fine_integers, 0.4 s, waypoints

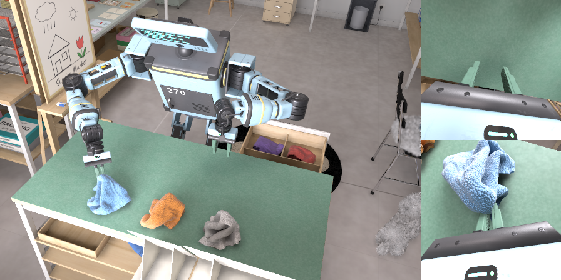R 627 -201 825, 50 35 -79, 58 -82 0, 7. L 440 268 968, 1 1 -100, -2 -100 -1, 48. Base. Camera 1647 536 2019, -75 -20 -63, -28 96 4
62699,-20106,82497,-26687,-8506,-9048,698,43996,26766,96788,-31330,323,-174,4838,0,0,0

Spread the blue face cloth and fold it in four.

58575,-20829,88940,-26472,-8599,-9220,729,43991,26787,96793,-31324,295,-200,4838,6,-2,0
